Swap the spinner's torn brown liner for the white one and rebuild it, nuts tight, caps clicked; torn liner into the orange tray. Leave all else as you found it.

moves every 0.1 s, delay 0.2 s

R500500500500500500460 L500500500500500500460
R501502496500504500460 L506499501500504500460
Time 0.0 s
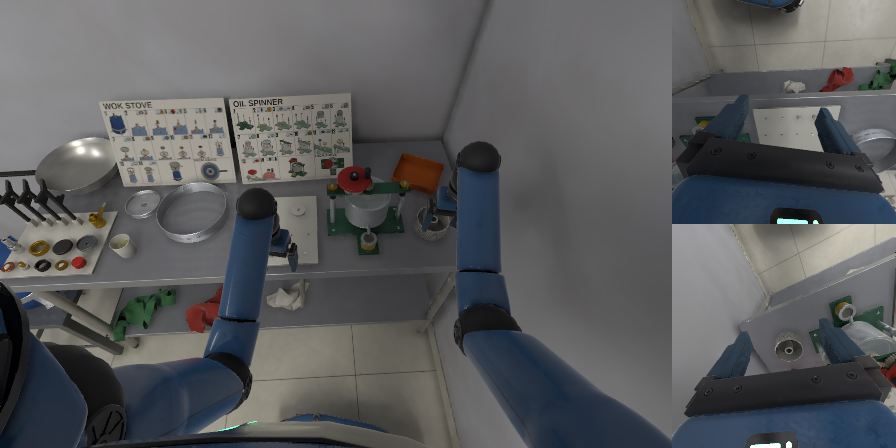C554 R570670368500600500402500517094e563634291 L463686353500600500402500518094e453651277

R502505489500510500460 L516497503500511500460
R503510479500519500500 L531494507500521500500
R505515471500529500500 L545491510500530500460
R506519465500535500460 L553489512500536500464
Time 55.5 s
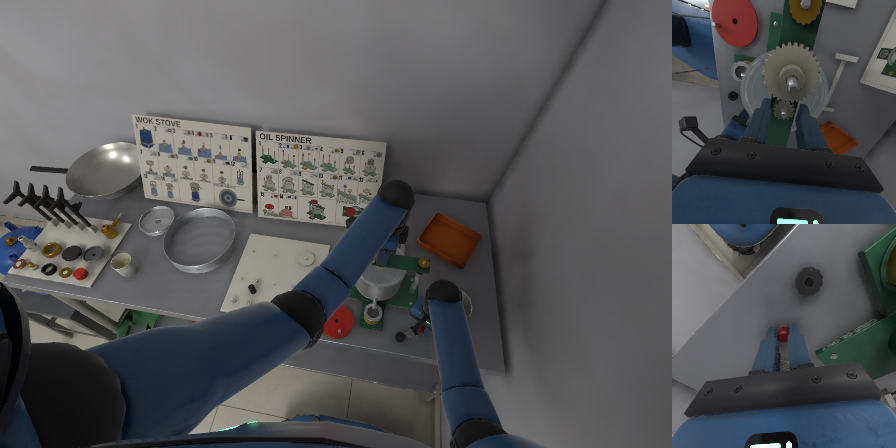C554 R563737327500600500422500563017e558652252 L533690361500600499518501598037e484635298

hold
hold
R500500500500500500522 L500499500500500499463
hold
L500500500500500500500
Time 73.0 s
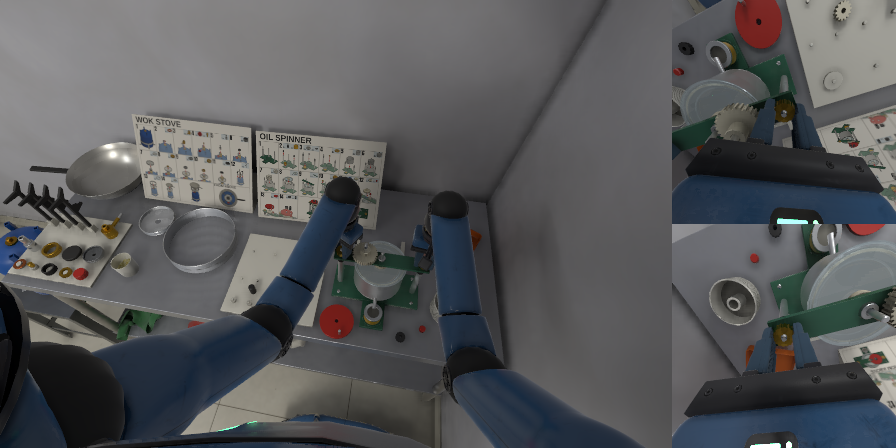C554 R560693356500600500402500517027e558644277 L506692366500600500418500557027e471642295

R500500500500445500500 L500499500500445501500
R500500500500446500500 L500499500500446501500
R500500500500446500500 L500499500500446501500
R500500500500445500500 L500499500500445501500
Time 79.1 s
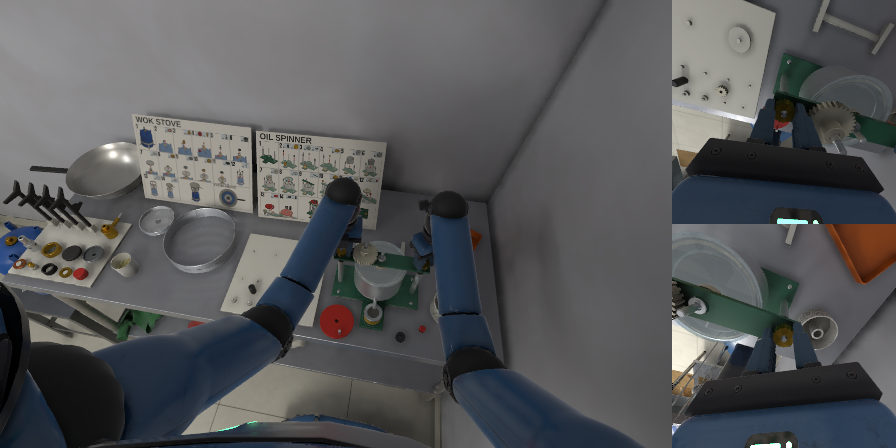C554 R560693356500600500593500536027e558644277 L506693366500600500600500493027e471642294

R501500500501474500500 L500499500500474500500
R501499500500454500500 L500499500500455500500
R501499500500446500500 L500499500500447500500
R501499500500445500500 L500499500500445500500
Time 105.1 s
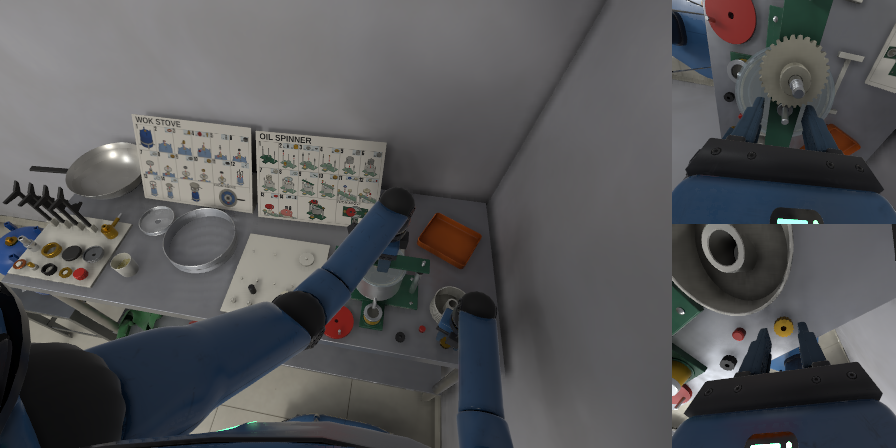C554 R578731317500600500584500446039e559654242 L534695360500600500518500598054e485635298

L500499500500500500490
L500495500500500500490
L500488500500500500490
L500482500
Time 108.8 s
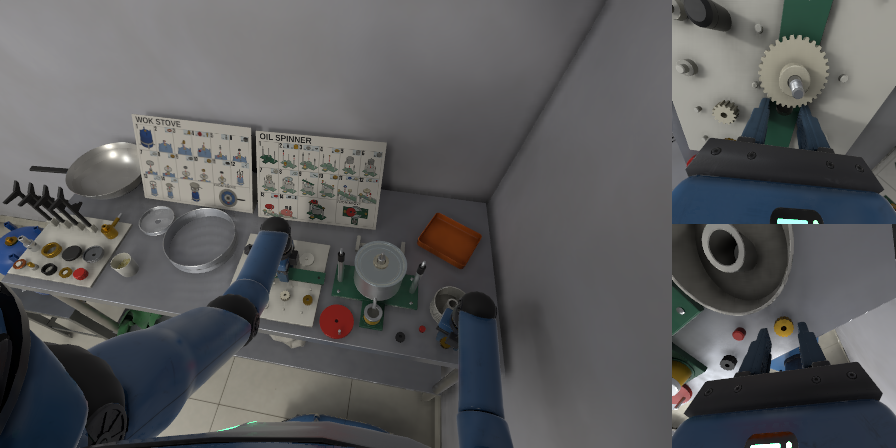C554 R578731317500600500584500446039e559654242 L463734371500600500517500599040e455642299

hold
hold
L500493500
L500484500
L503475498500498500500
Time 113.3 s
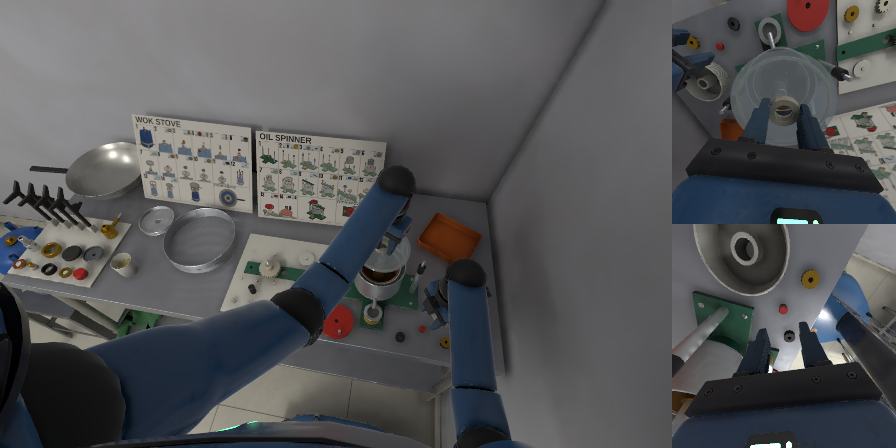C554 R562712328490599498524501403042e559653250 L531678363500600500419500558039e484634300

R472467526502541506500 L460488538500490500500
R472468527502540506500 L460489539500490500500
R472471529503540506500 L461491538500490500500
R473476531504540505500 L463491536501491501500
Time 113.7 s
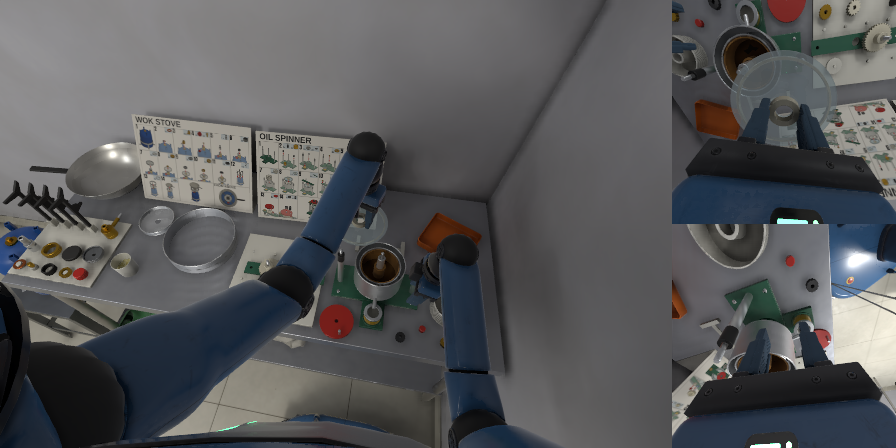C554 R550697339482598508462501408042e558652256 L515670378500600500411501546039e479629309

R474485531504537504500 L467492531501492501500
R477495530504533503500 L473494526501493500500
R483506524504528502500 L480495519500495500500
R490514516504524502500 L486496512500497500500
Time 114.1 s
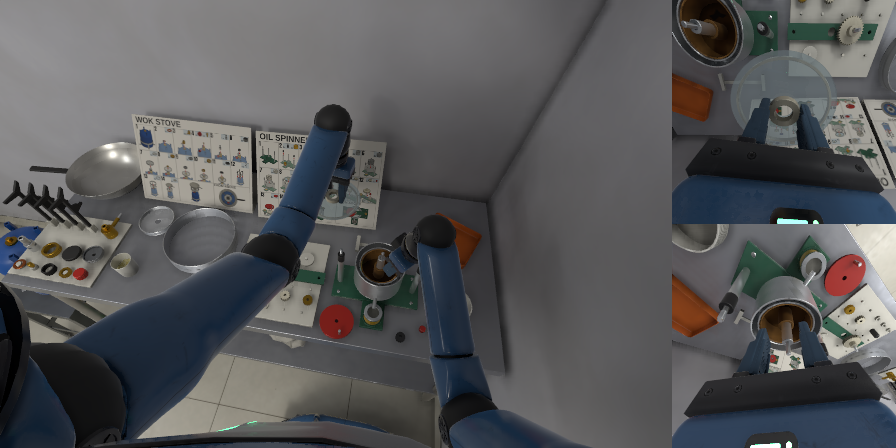C554 R538687353485596524416500445042e554650262 L499667394500600500406500533039e473621319

R496518509503517501500 L493497506501498500500
R499519503502508501500
R501519500
R501519499500500500500
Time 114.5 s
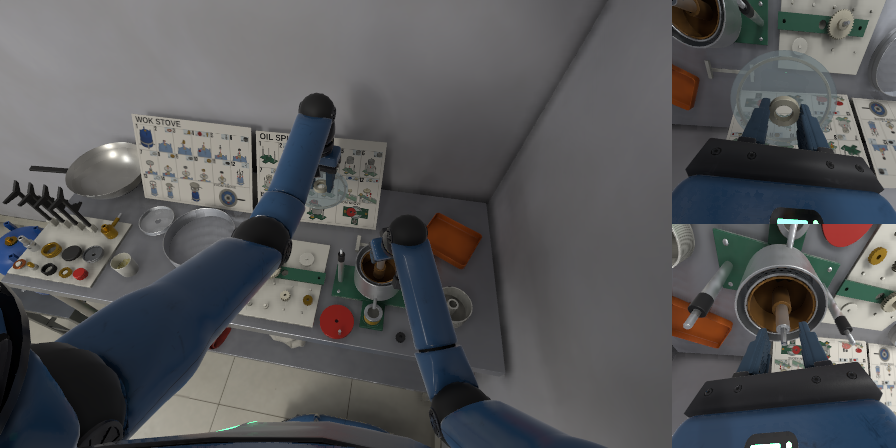C554 R533692361493594533402500479042e551649264 L492666400500600500404500527039e471617324

R500519499
R499518499
R500516499
R500514499
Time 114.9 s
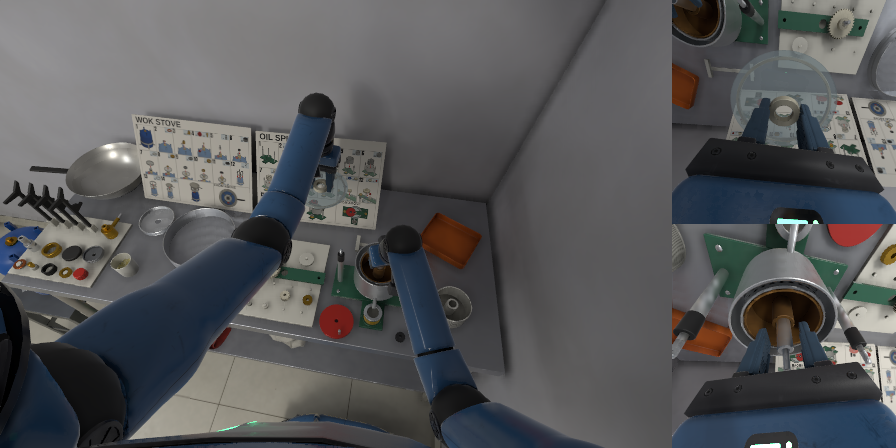C554 R532701362493594533402500481042e551649264 L492665400500600500404500527039e470617324

R500509499
hold
hold
R500500500500500500460
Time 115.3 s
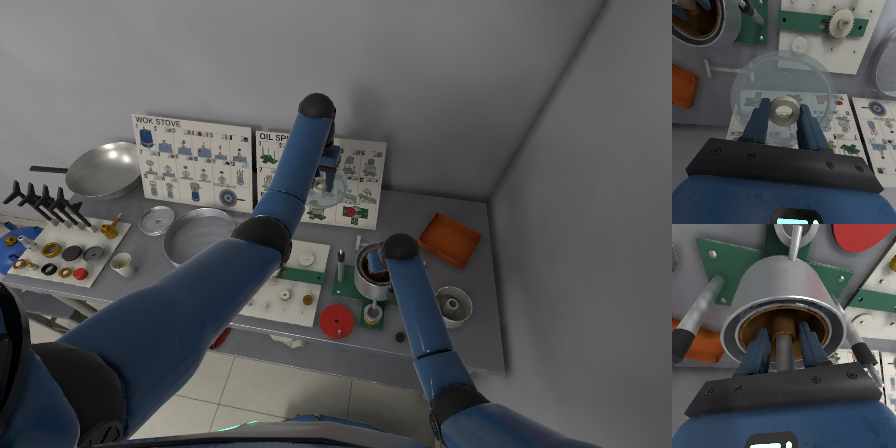C554 R532707361493594534402500481042e551649263 L492666400500600500404500527039e470617324

R500500500500500500460
R500500500500500500460
hold
R500499499
R500499499500500500469
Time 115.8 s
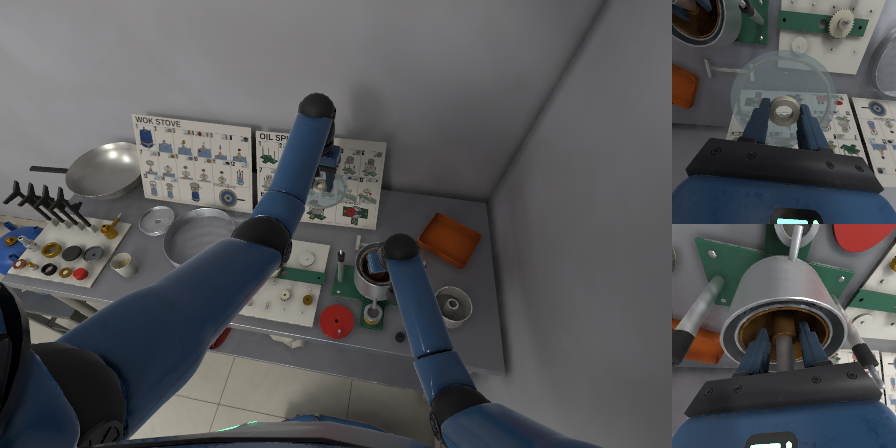C554 R532707361493594533402500481035e551649263 L492666400500600500404500527039e470617324

hold
R500493500
R500483500
R500474500
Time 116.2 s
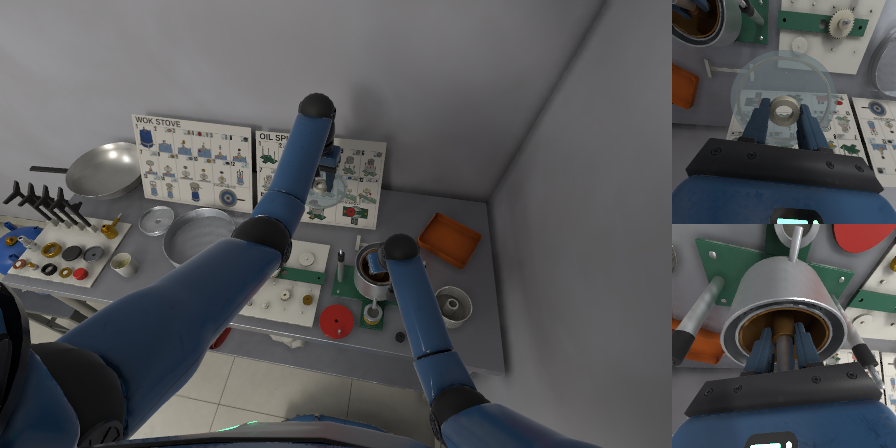C554 R532707361493594533402500481030e551649263 L492666400500600500404500527039e470617324

R500468500
R500465500
R500464500
R500464500
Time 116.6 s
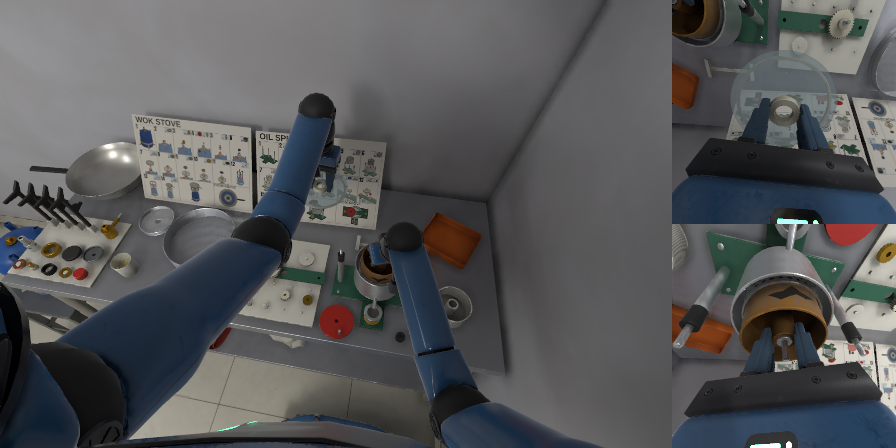C554 R532695361493594534402500481030e551649264 L492666400500600500404500527039e470617324

R500465500
R502468501500501500500
R506471503500502500500
R517477510500504500500
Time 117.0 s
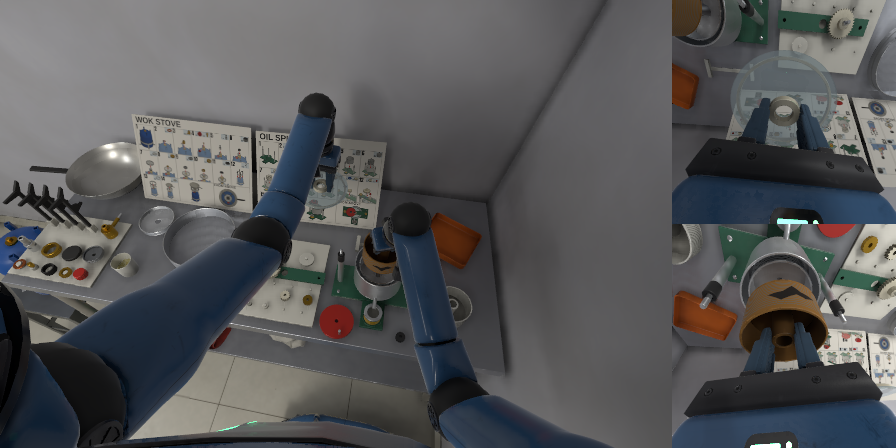C554 R533679361493594534402500481030e551648266 L492666400500600500404500527039e470617324

R531485518500506500500
R541495523500507500500
R545507524500508500500
R545519521500508499500
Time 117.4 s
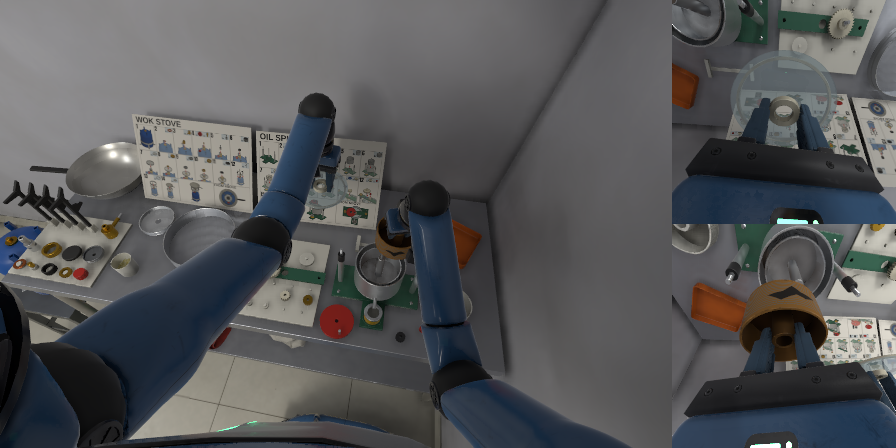C554 R543670367495594534401500488030e552646273 L492665400500600500404500527039e471617324

R542527517500508499500
R539532513501508500500
R538536509501508500500
R537539506501508499500
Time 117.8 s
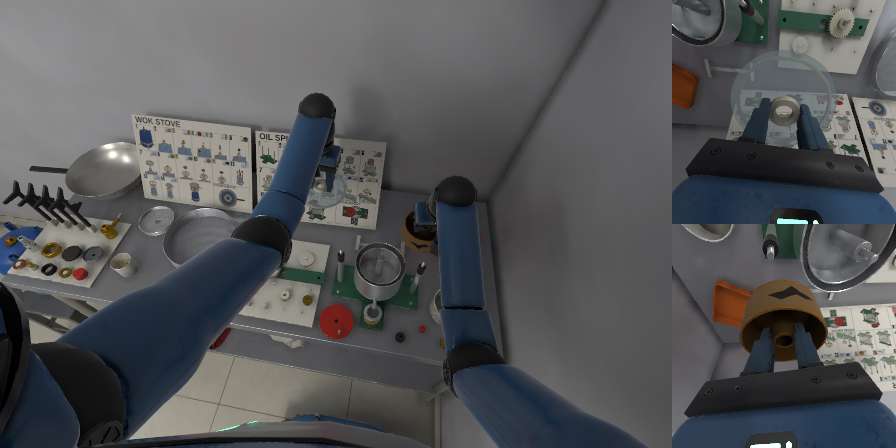C554 R562680376500594534400500500030e558643278 L492666400500600500404500527039e470617323

R535540504501508499500
R534541502500508500500
R533542500500508500500
R529539499501507499500
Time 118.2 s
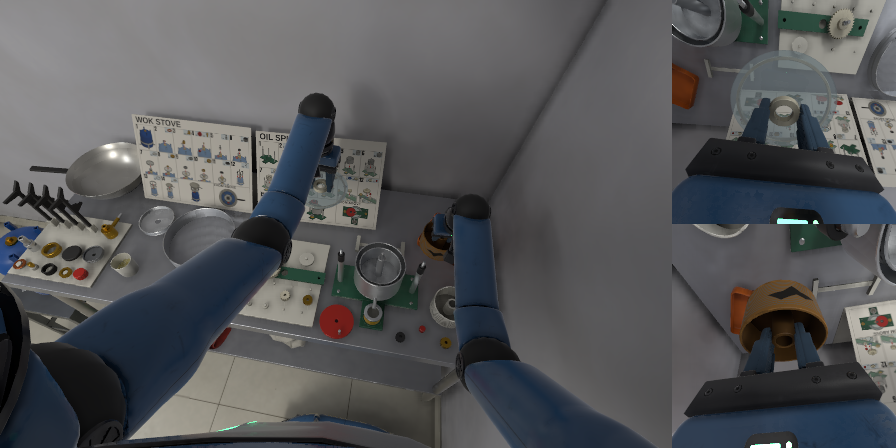C554 R578697379504594534401500512030e563642280 L492665400500600500404500527039e470617324

R524532498501506499500
R518524498500504500500
R512516499500503500500
R507508500
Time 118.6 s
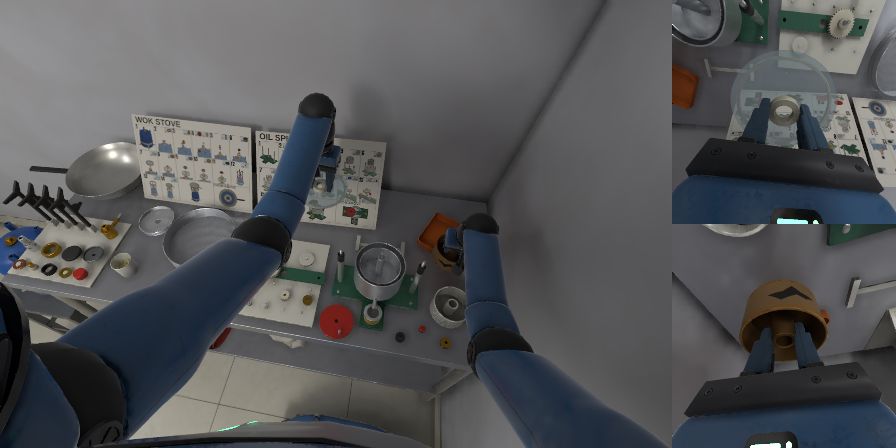C554 R590713379507594533403500522030e568639283 L492666400500600500404500527039e470617324

R502503499
hold
hold
hold
hold
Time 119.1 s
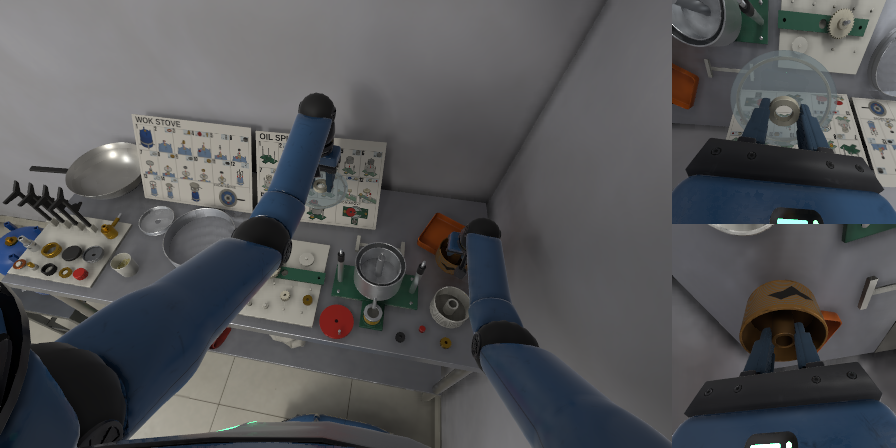C554 R593717379508594533403500524030e570637286 L492666400500600500404500527039e470617324

hold
B501500500
B502500500
B503500500
B505500500
B506500500
B506500500
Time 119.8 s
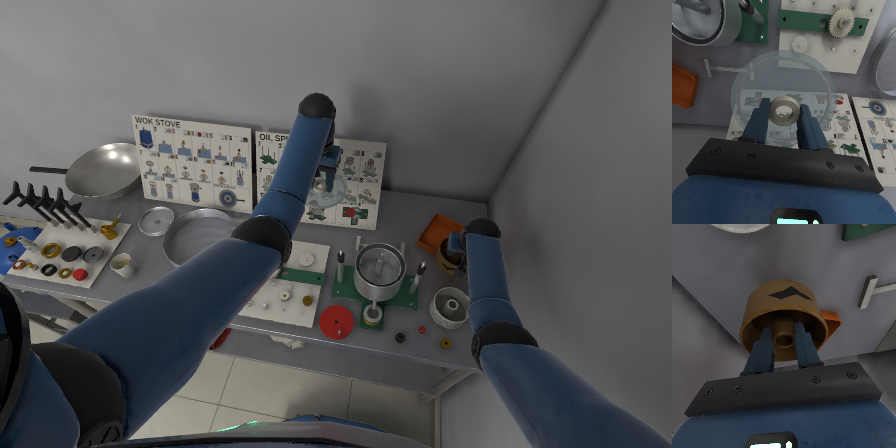C554 R593717379508594533403500524030e570637286 L492665400500600500404500527039e470617324

B507500500
B508500500
B508500500
B509500500
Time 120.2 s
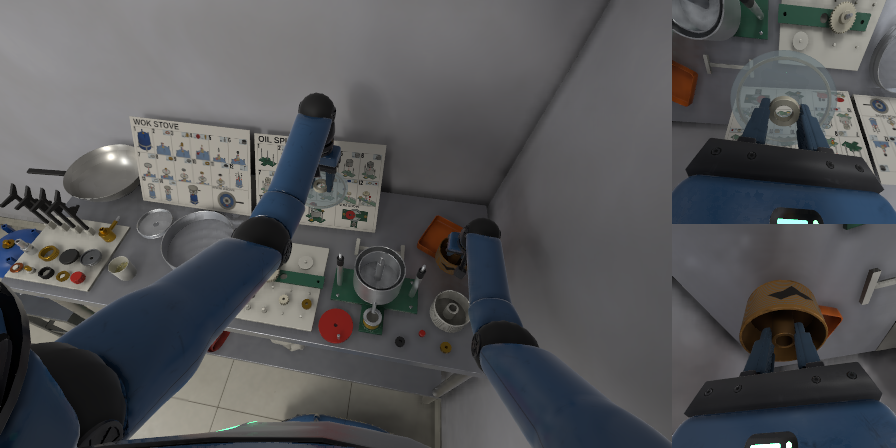C554 R593717379508594533403500524030e570637285 L492666400500600500404500527039e470617324

B510500500
B510500500
B510500500
B510500500
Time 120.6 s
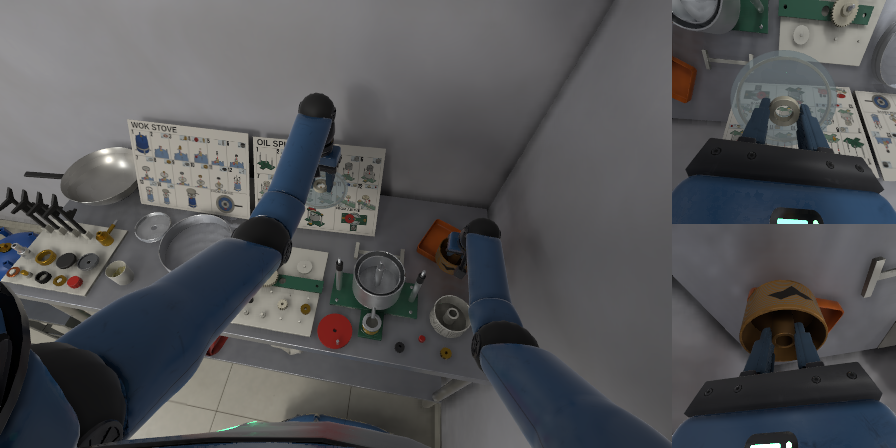C554 R593717379508594533403500524030e570637286 L492665400500600500404500527039e470617324

B510500500
B510500500
B510500500
B510500500
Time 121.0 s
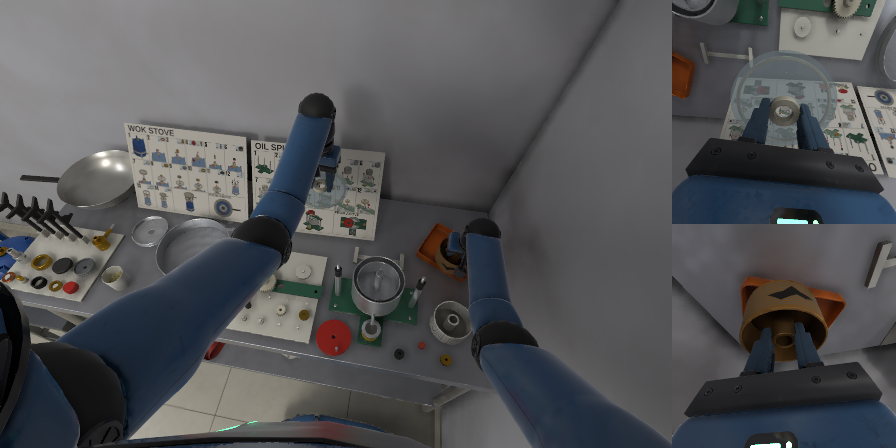C554 R593717379508594533403500524030e570637285 L492666400500600500404500527039e470617324

B510500500
B509500500
B508500500
B507500500
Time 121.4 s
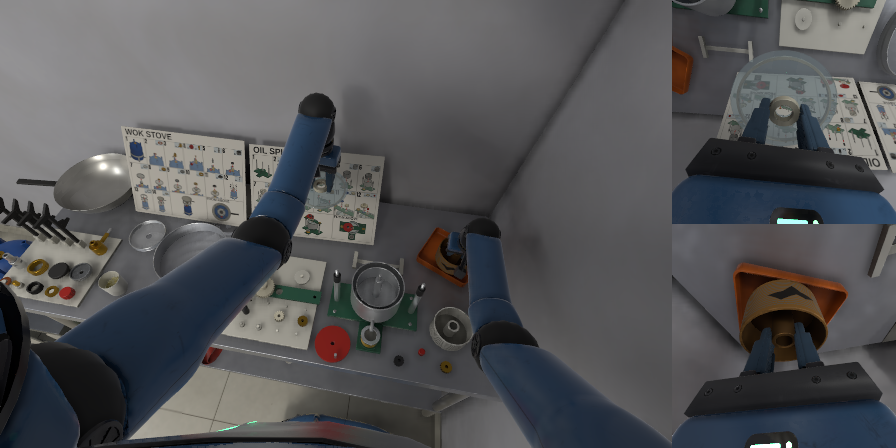C554 R593717379508594533403500524030e570637286 L492666400500600500404500527039e470617324

B507500499
B506500499
B505500500
B504500501
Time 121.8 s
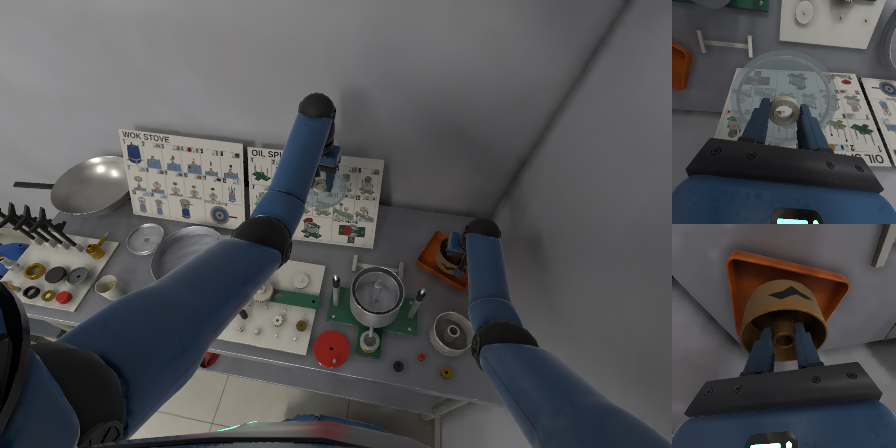C554 R593717379508594533403500524030e570637286 L492666400500600500404500527039e470617324

B503500500
B502500500
hold
hold
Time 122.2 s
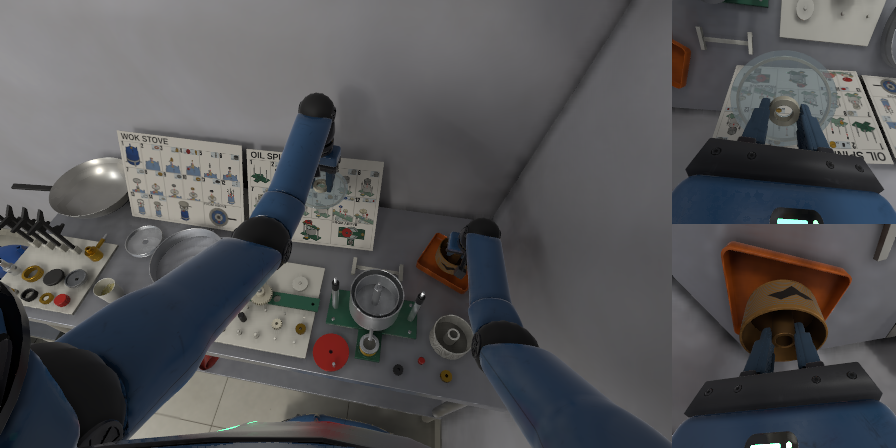C554 R593717379508594533403500524030e570637285 L492666400500600500404500527039e470617323

hold
hold
hold
hold
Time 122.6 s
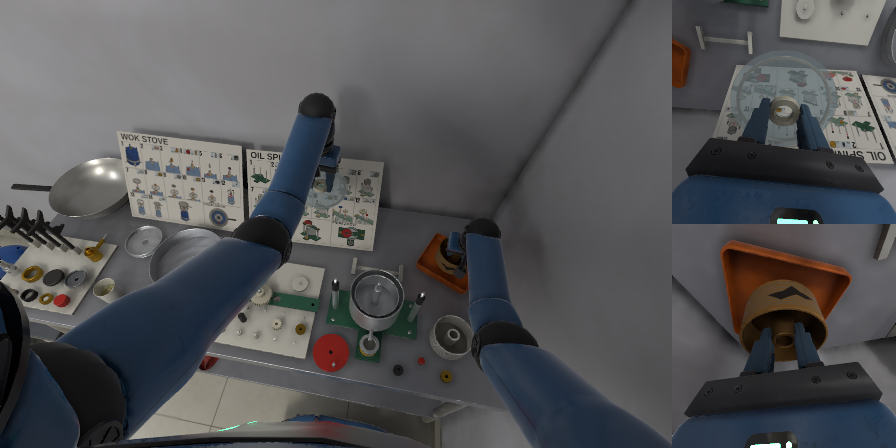C554 R593717379508594533403500524030e570637286 L492666400500600500404500527039e470617324

hold
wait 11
R500506501
R500513502
R500516502
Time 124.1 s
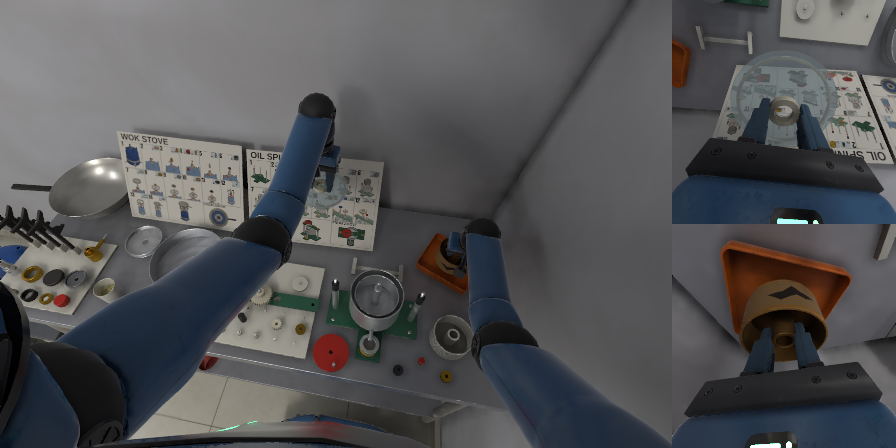C554 R593717379508594533403500524030e570637286 L492666400500600500404500527039e470617324

R500517501
R500515501
R500511500
R500505499
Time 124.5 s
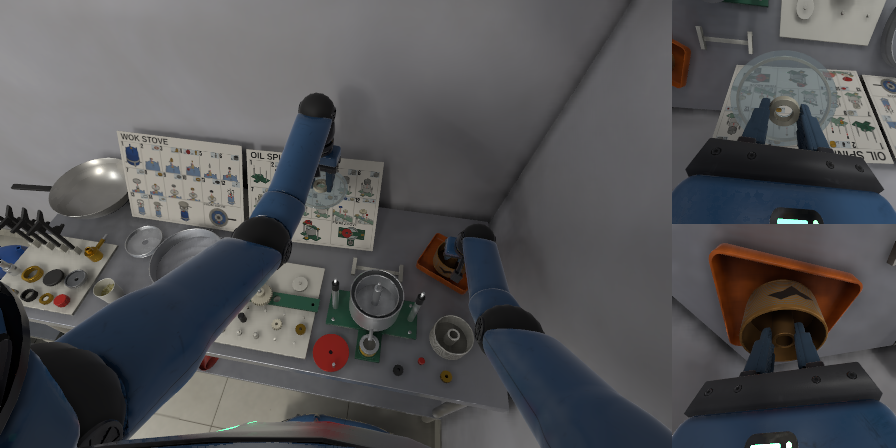C554 R593725380508594533403500524030e571633291 L492666400500600500404500527039e470617324

R500501499
hold
hold
hold
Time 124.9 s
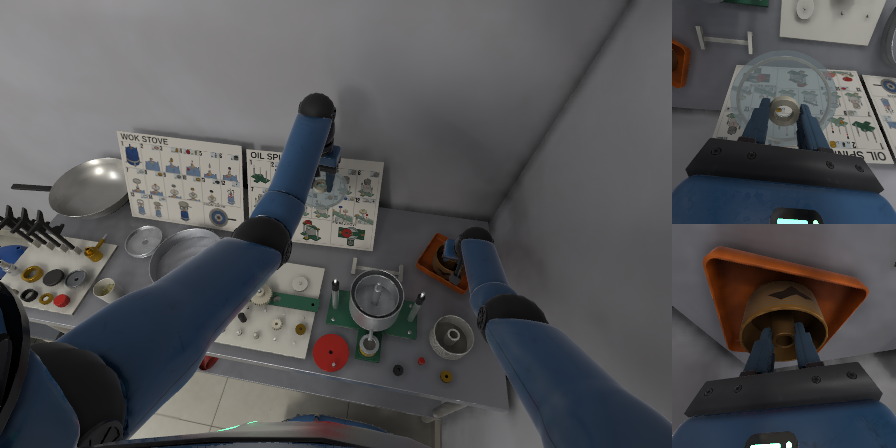C554 R593727380508594533403500524030e572630294 L492666400500600500404500527039e470617324

R500500499500500500513
hold
hold
R500499500
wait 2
R500498500
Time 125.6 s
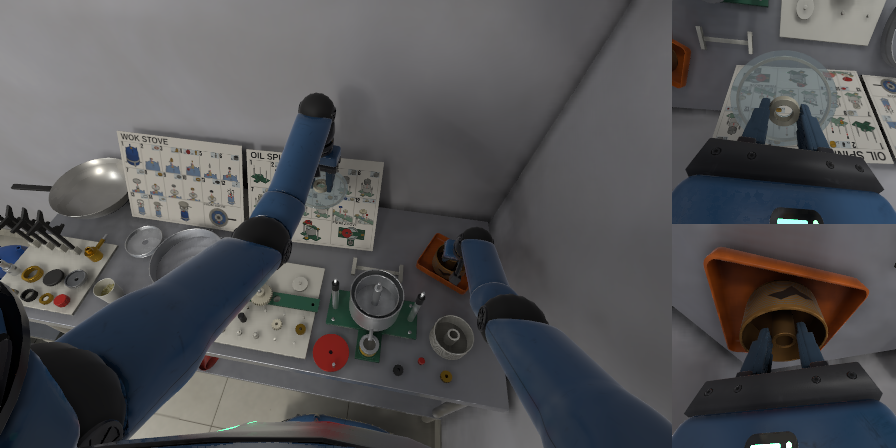C554 R593727380508594533403500524043e572630294 L492666400500600500404500527039e470617324

R500490500
R500480499
R499474496499500500500
R498472491498500501500
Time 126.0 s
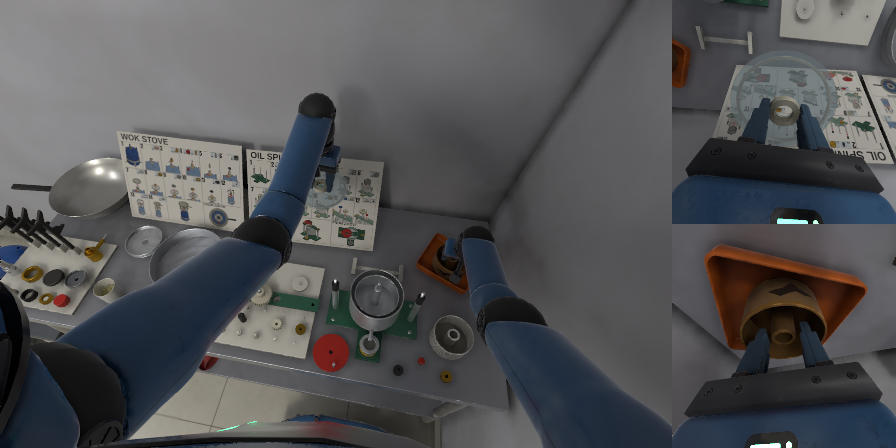C554 R593725380508594533403500524043e571632292 L492666400500600500404500527039e470617324

R495478475495501501500
R492486459493501502500
R490496450492501502500
R490503446491501502500
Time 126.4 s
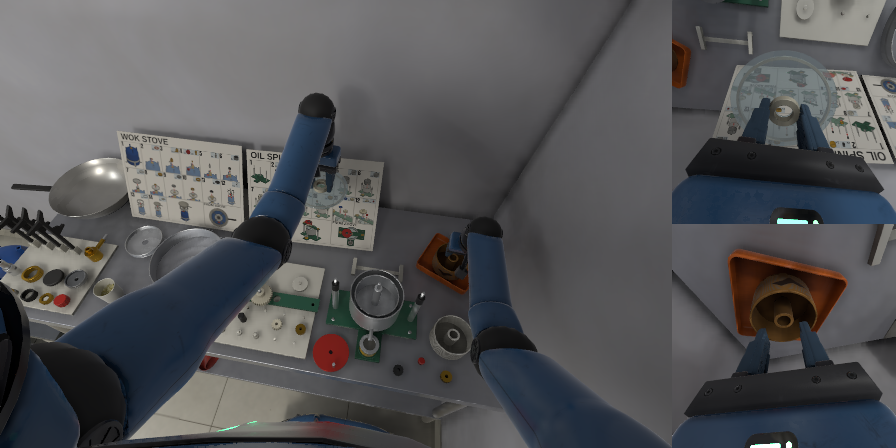C554 R592714375508595530403500525043e569640282 L492666400500600500404500527039e470617324

R489508444491500502500
R489510444491500503500
R489512445491501503500
R490512447491501502500
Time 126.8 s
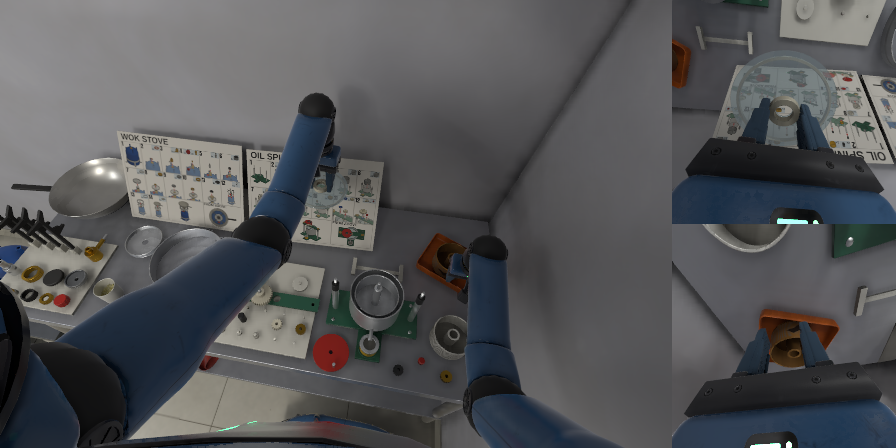C554 R588714352505598518403500526043e565649264 L492665400500600500404500527039e470617324

R491510452492501502500
R493508461493501502500
R495506472495500501500
R496504482497500501500
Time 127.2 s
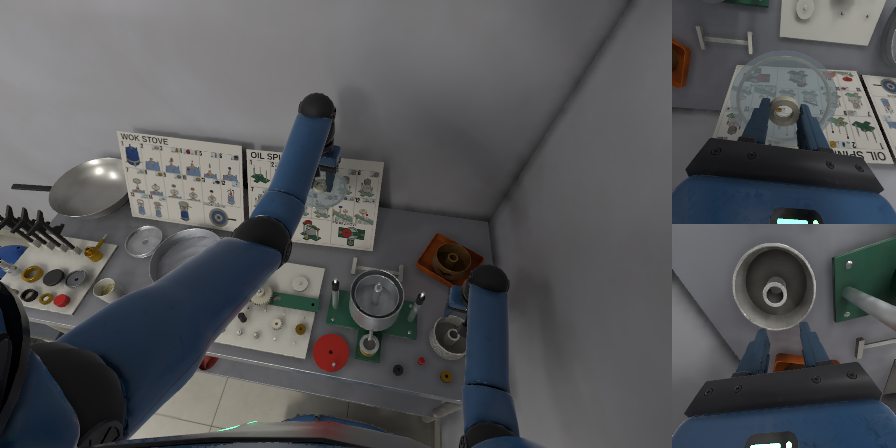C554 R583719329501600505404500527043e561653249 L492666400500600500404500527039e470617324

R498502491
hold
hold
R500504499499500500503
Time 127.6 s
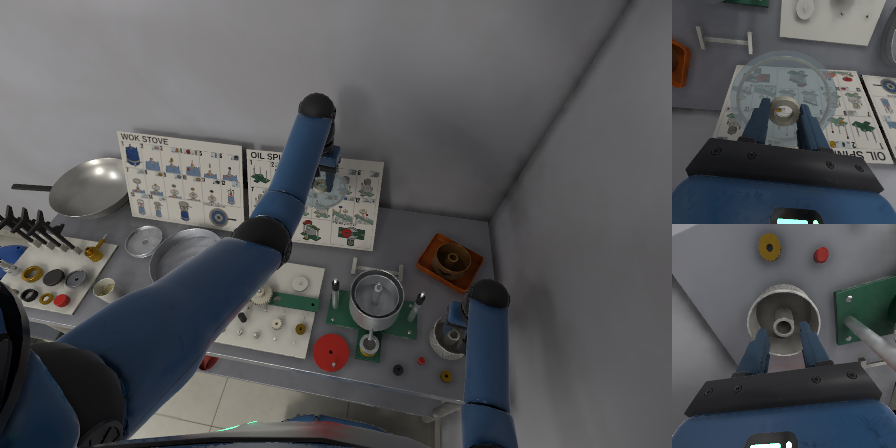C554 R581721320500600501404500527043e559654243 L492665400500600500404500527039e470617324

R499509499
R499511499
R500512499
R500510500
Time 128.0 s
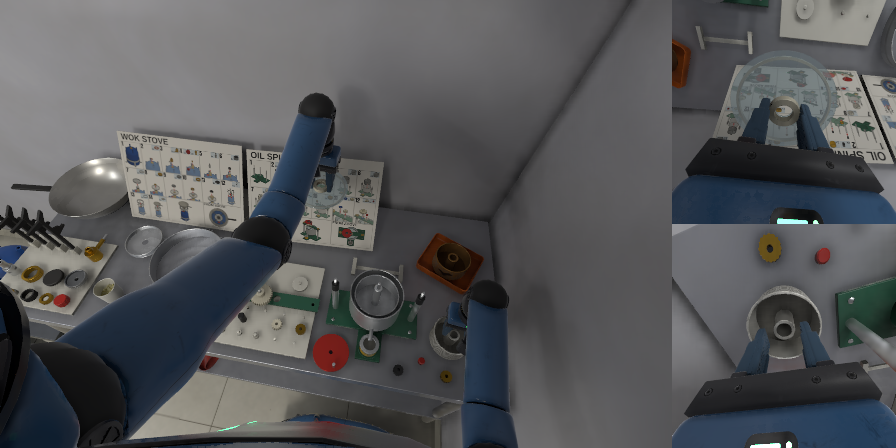C554 R581723320500600500404500527046e559654244 L492666400500600500404500527039e470617324

R500507500
R500504500
hold
hold
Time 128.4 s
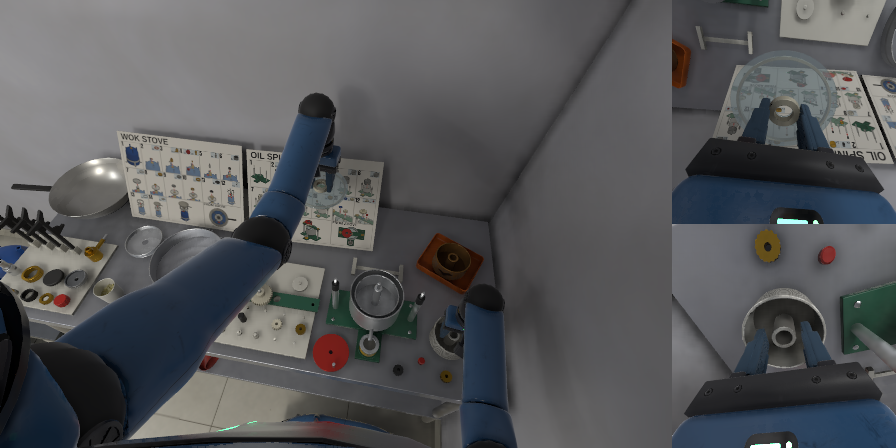C554 R581727320500600499404500527046e560653244 L492666400500600500404500527039e470617324

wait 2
R500500500500500500460
R500500500500500500460
R500499500501500500460
R500499500501500500461
hold
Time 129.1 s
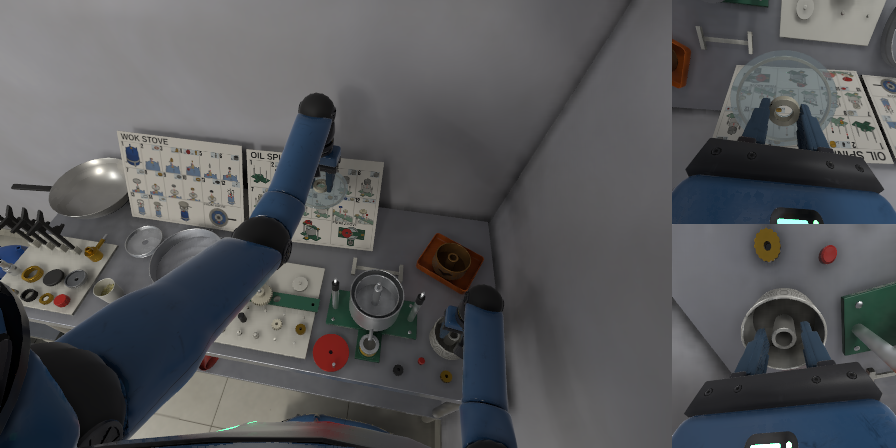C554 R581728320500600500404500527039e560653245 L492666400500600500404500527039e470617324

hold
R500496499
R500490499
R500485500
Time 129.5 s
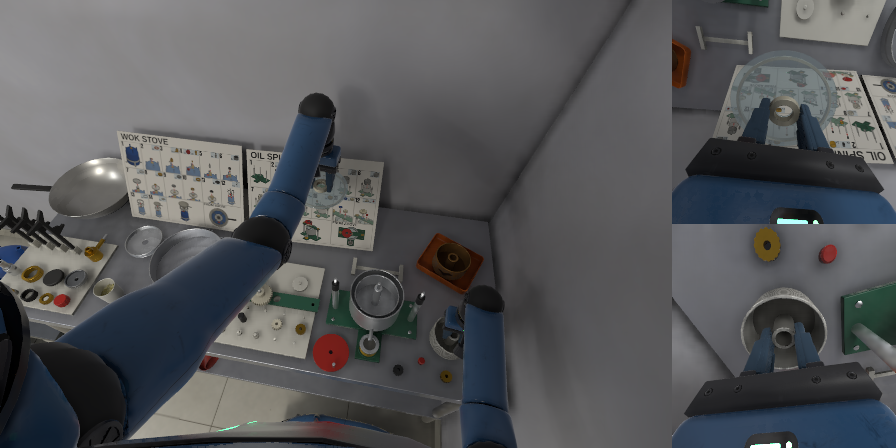C554 R581728320500600500404500527030e560653244 L492666400500600500404500527039e470617324

R500481500
R500482499
R500487499
R500492500
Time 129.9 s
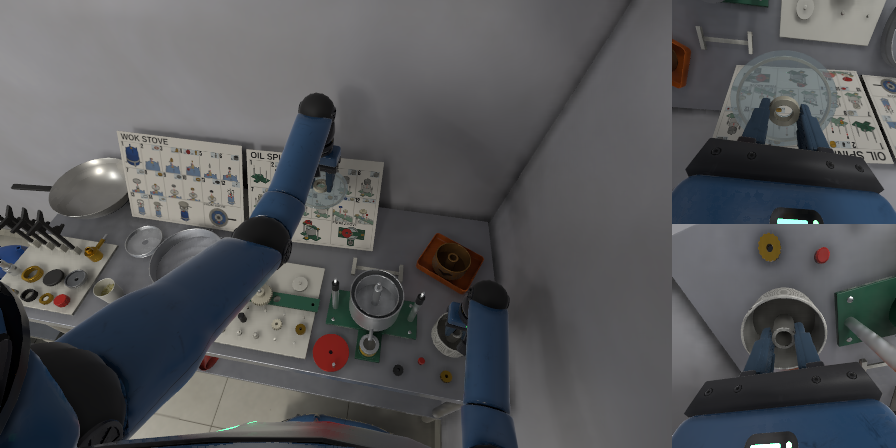C554 R581720320500600501404500527030e559654243 L492666400500600500404500527039e470617324

hold
hold
hold
B496500500
B483500500
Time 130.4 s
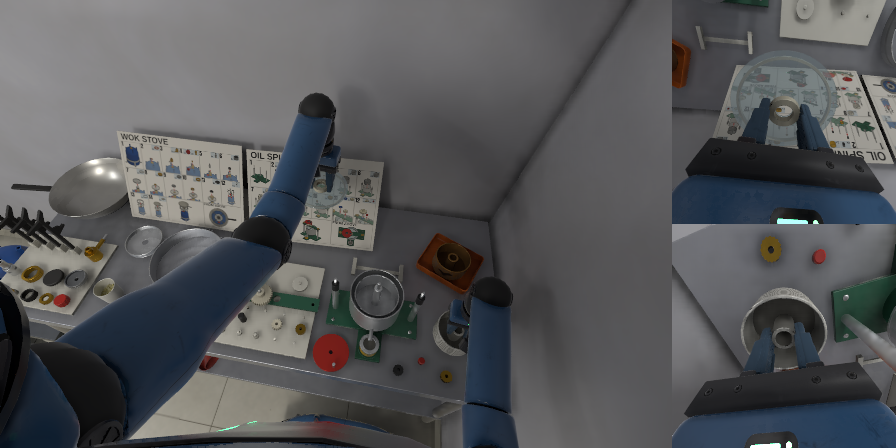C554 R581718320500600500404500527030e559654243 L492666400500600500404500527039e470617324

B467500500
R499497494 B457500500
B457500500
B464500500
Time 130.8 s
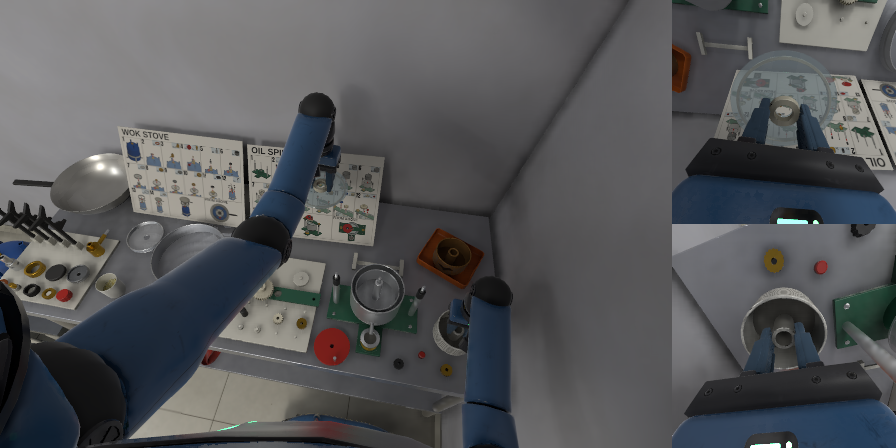C555 R581719318499600499404500527030e559653239 L492667398500600499404500527039e470617320

B479500500
hold
R502505511498500500500
hold
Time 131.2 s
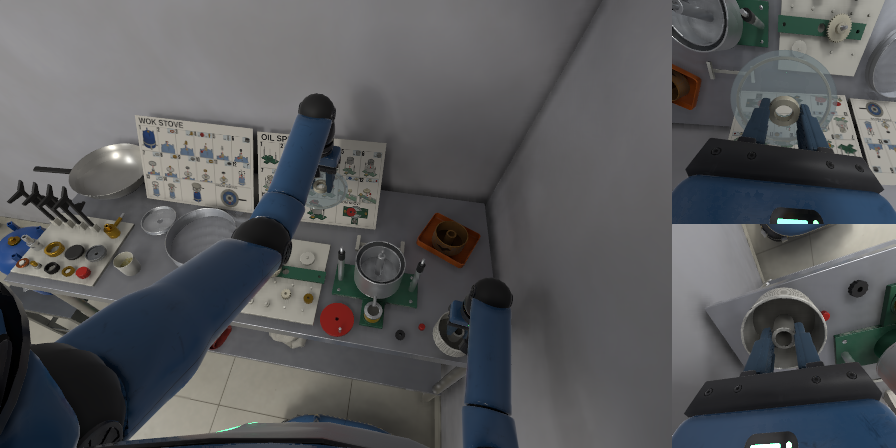C553 R582717322500600502404499527030e560654248 L493664402500600502404500527039e471618329

hold
hold
hold
hold
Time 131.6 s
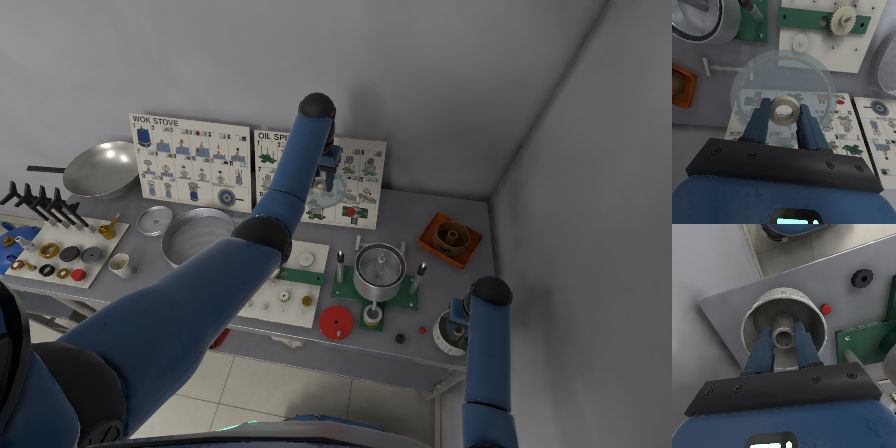C555 R581718318500600499404500527030e559653240 L492667399500600499404500527038e470617320

hold
hold
hold
R500490503500499500500 B500500500
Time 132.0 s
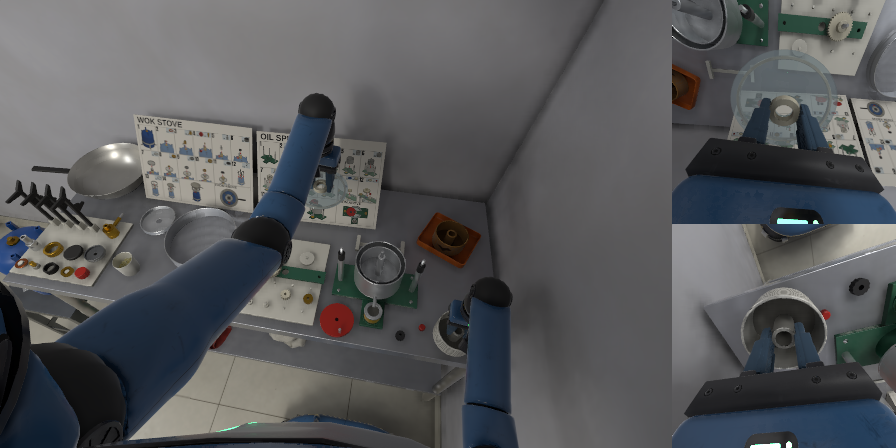C554 R581718321500600501404500527030e560654245 L492665401500600501404500527038e471618326

R500477504500497500500
R500466511500495500500
R500460521500494500500
R501459531500494500500
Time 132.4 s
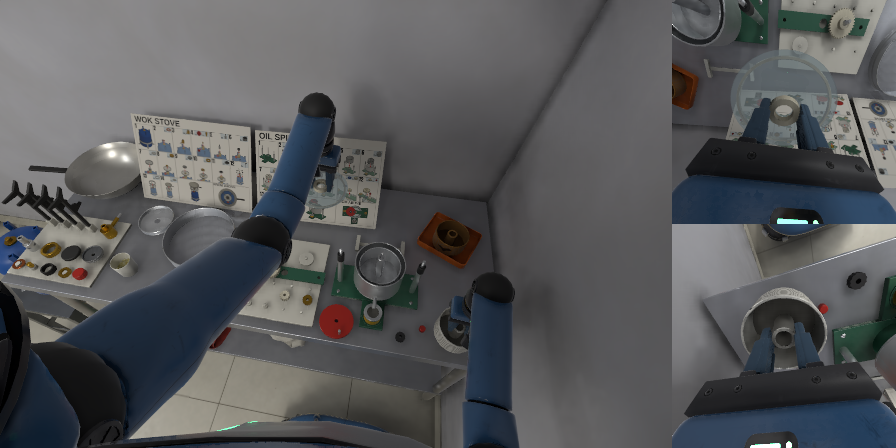C554 R581713321500600500403500525030e559653243 L492666400500600500404500527038e470617323

R502461536500493500500
R501462537499493500500
R499463537500494500500
R495463537501494500500
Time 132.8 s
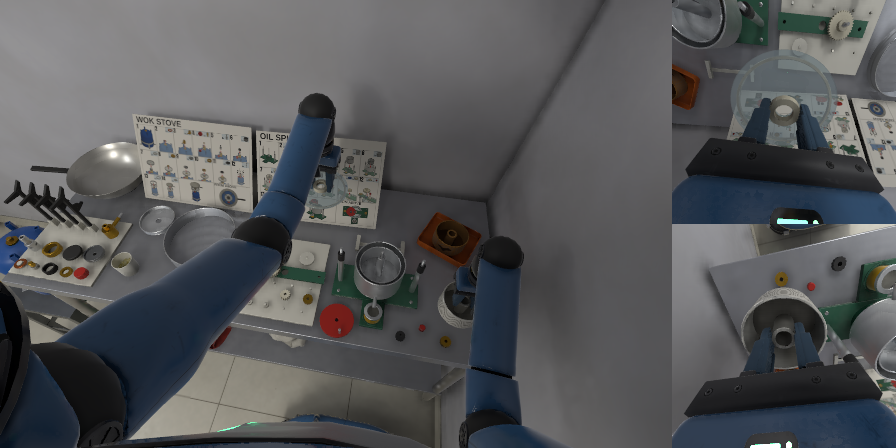C554 R582696334500600500401500515030e563651257 L492665400500600500404500527038e470617324

R489466537500493500500
R480473536500493500500
R471481534501494500500
R461488526501493500500
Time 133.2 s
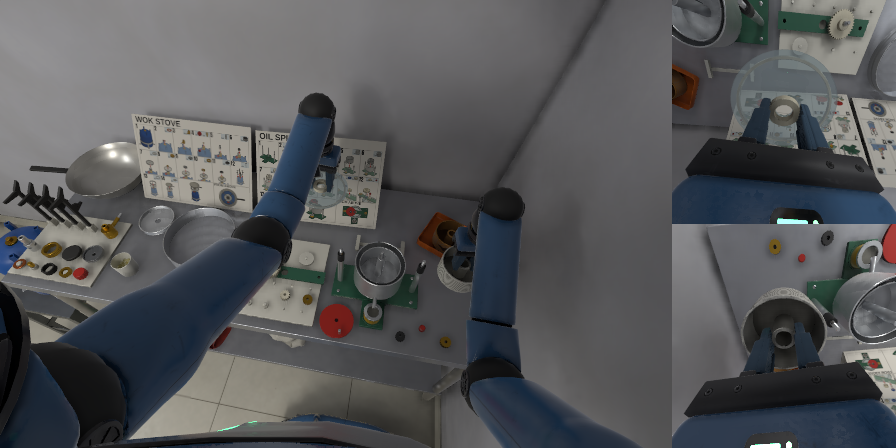C554 R579680351500600500400500505030e565644276 L492665400500600500404500527038e470617324

R453492516500493500500
R449494506500493501500
R448496499501494501500
R449498496501494500500
